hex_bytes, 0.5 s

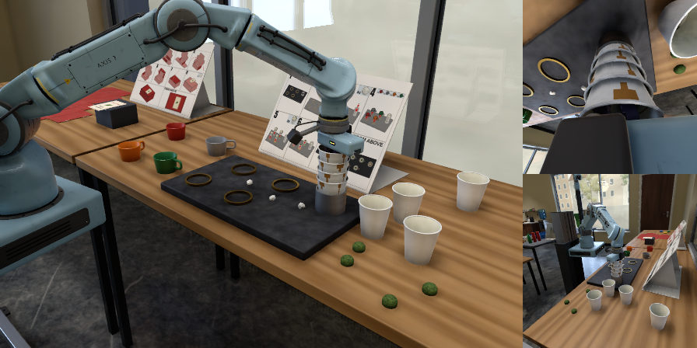R 152 405 936, 0 100 0, 56 0 -83, 12. Base. Camera 505, 0 41 91, 100 1 0

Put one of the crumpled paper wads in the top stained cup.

800800800800800800A19800800800
